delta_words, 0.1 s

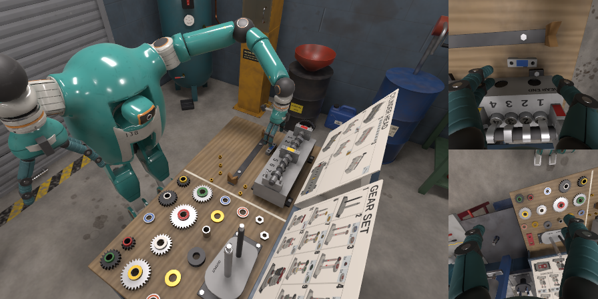R -336 424 348, 0 100 0, 69 -1 73, 126, tips 0 -75 146, 12 74 147, -12 74 147. L 225 717 826, 0 100 1, 62 0 79, 98, tips 0 58 146, 12 -57 147, -12 -57 147. Base. Camera 1629, 1 70 72, 100 -1 0

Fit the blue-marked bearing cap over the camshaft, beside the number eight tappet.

R right 0 L left 1 down 32 away 2 ccw 2 open 1t500500499i500500500m500500500 B500500500
